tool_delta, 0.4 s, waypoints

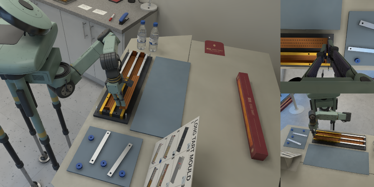R -51 807 766, 20 98 -4, -24 1 -97, 2. Base. Camera 933, 4 69 72, 100 -5 0

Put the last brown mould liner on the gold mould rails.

R463495516501502500498
